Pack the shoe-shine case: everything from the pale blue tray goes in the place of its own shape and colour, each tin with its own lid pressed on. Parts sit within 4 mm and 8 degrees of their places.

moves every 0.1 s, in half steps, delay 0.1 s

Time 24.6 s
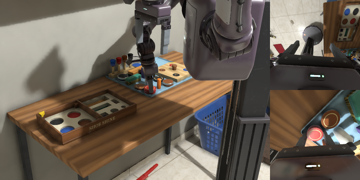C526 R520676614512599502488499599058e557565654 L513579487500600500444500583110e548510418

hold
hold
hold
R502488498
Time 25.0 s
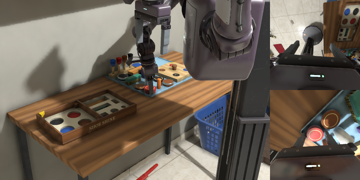C526 R520676614512599502488499599068e557565654 L513579487500600500444500583110e548510418

R502472496498500502500
R503470482494500506500
R505482462489500511500
R505492454485500513500
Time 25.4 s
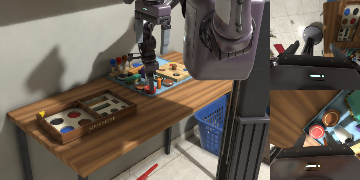C526 R521671610507600497488503599068e562562653 L513579487500600500444500583110e548510418

R505500458485500513500
R502508470489502509500e514500499
R503518486
R500522498
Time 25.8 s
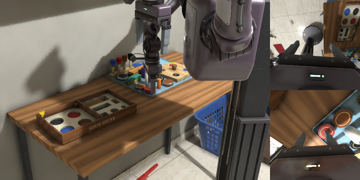C526 R521673604501599490489510599068e565561653 L513579487500600500444500583110e548510418

R502526500
R502530500
hold
R502518500
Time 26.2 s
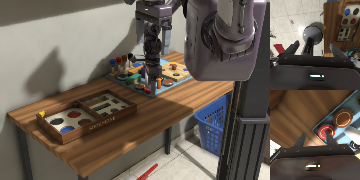C526 R521674604500600493489507599068e564562653 L514579486500600501444499583110e548510418

R502502500
R502490506494500500500
R501484516498498500500
R500486530504498500500
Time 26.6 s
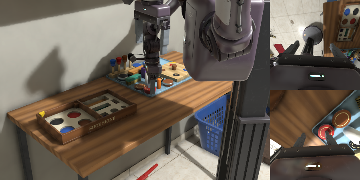C526 R521672606501600492488508599068e566561653 L513579488500600500444500583110e548510418

R497494544512500503500
R497508540512500501500
R498522524506500500500
R501524508
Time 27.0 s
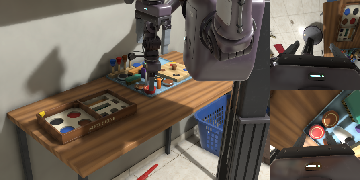C526 R520673613500600499488501599068e567560653 L513579487500600500444500583110e548510418

R502516500502500500500
R502508498
R502502498
hold
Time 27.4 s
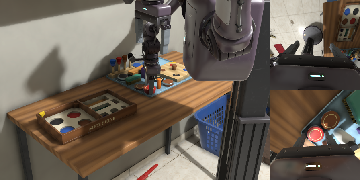C526 R520676614500600500488500599068e565561653 L513579487500600500444500583110e548510418

hold
hold
R502498498500500500460
R502498498500500500460
R502498498500502500460
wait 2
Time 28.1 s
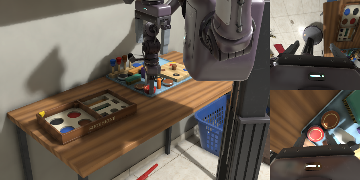C526 R520676614500600500489500599061e565561653 L513579487500600500444500583110e548510418

R500500500500500500490
R500492500500498500490
R502478498500498502490
R502464498
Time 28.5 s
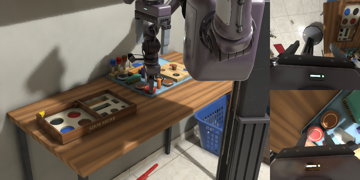C526 R520676614500600499488501599058e565561653 L513579487500600500444500583110e548510418

R502452498e526496496
R502456496
R502472498
R502488498
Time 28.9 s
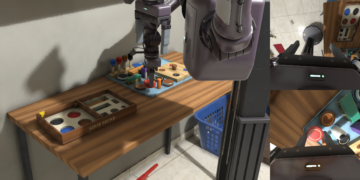C526 R520666614499600499488501599058e572558652 L513579487500600500444500583110e548510418

hold
R502498498
hold
R502496498
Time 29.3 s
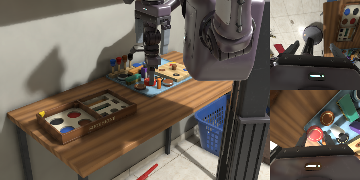C526 R520665614500600499488501599058e572558652 L513579487500600500444500583110e548510418

hold
hold
hold
R494480494
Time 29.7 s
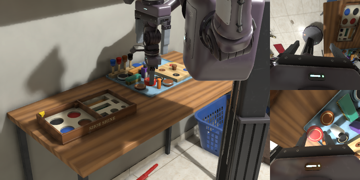C526 R520665614500600499488501599058e573558652 L513579487500600500444500583110e548510418

R485462485
R460466467
R434480449
R420490440
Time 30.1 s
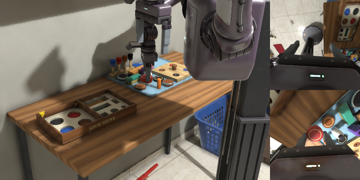C526 R511659607499600499488501599058e562563653 L514579487500600500444500583110e548510418

R416496436
R416496436
R416494436
R419496434e389522460
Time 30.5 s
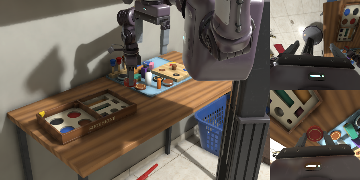C526 R492658593500600499488501599058e535572649 L513579487500600500444500583110e548510418

R419496434e389500450
R414496436e394482442
R416496436e402468437
R416496436e409464429
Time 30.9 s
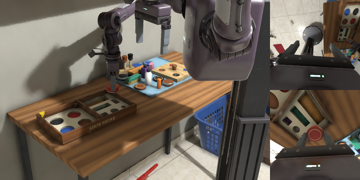C526 R473658579500600500488500599058e512568637 L513579487500600500444500583110e548510418

R416494438e419470424 Le498500502
R416496436e430482421
R416496436e436482415
R416496438e443488408
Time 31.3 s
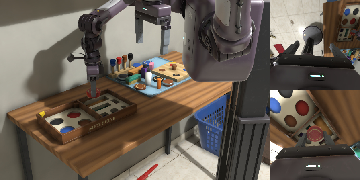C526 R453658564500600499488501599058e496563619 L513579487500600500444500583110e549510418

R420498440e451496406
R439518453
R460532469
R483532487
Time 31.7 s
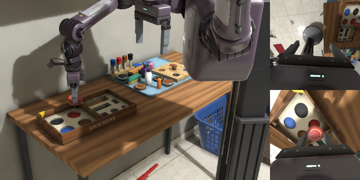C526 R439661553500600500488500599058e488564603 L513579487500600500444500583110e548510418

R496518498
R502508502
R504502502502502500500
hold
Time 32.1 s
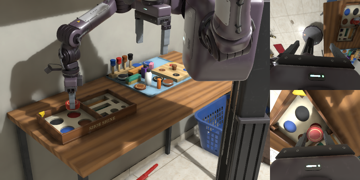C526 R438664553500600500488500599058e488566601 L513579487500600500444500583110e549510418

R502498500500500500500
hold
hold
hold
hold
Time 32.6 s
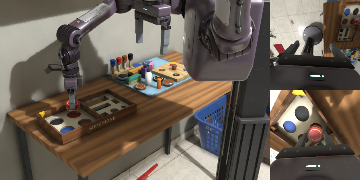C526 R438664553500600500488500599058e488566601 L513579487500600500444500583110e549510418

R504498502
hold
R502498502
hold
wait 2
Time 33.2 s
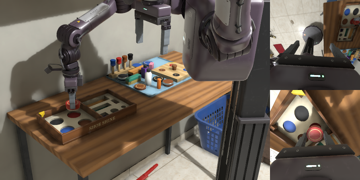C526 R438664553500600500488500599058e488566601 L513579487500600500444500583110e549510418

R504512500
R504526500
R504530500
R502528500
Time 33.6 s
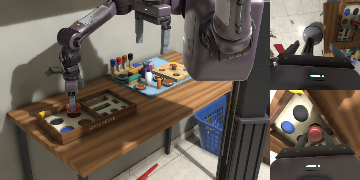C526 R439669553500600500489500599058e487569601 L513579487500600500444500583110e549510418

R502520500
R502508500
R502502500
hold
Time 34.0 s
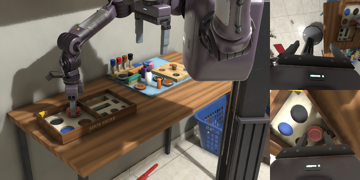C526 R439672553500600500489500599058e487571600 L513579487500600500444500583110e549510418

hold
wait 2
R502502502
R502510502
R504514502
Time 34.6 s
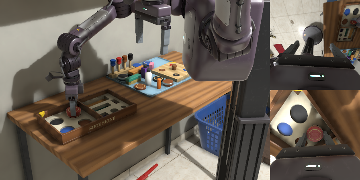C526 R438673553500600500488500599058e487571600 L513579487500600500444500583110e549510418

R504510500
R502502500
hold
hold
R502500500500500500510
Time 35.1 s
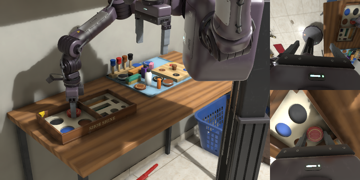C526 R439675553500600500488500599058e487572599 L513579487500600500444500583110e548510418

hold
hold
hold
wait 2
R502494502
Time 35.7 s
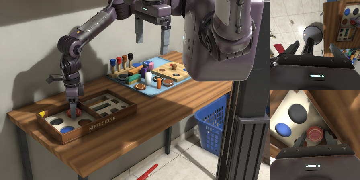C526 R439675553500600500488500599068e487572599 L513579487500600500444500583110e548510418

R502480500
R504462500
R506446504e499470510
R513440511e505466520
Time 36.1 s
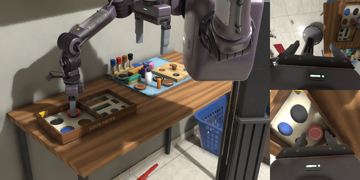C526 R439669554500600500488500599068e488568602 L513579487500600500444500583110e549510418

R536460533500498500500e517476547
R558484556500496500500e531486570
R569496571500494500500e540492583
R577500578500494498500e550496584
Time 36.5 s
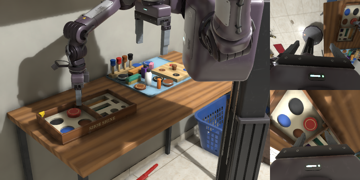C526 R448662562499600500486500599068e495564617 L513579487500600500444500583110e549510417

R579502578500494498500e556494580
R577502576500494500500
R577502576500496500500
R579504576500496498500
